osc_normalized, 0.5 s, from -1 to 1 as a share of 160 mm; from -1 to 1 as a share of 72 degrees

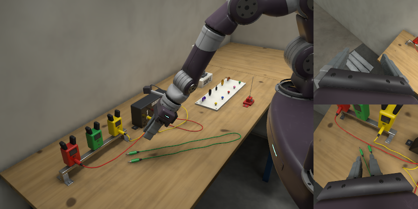R 513 -101 103, 52 22 -82, 32 -94 -5, 24. L 301 422 232, 82 21 -53, 25 -97 0, 94. Base. Camera 287 583 622, 24 -84 -49, -97 -26 -2

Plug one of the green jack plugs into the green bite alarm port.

[0.048, 0.125, -0.091, -0.056, 0.032, 0.120, 0.48, 0.002, 0.002, -0.001, 0.000, 0.000, 0.000, -1.00, 0.000, 0.000, 0.000]
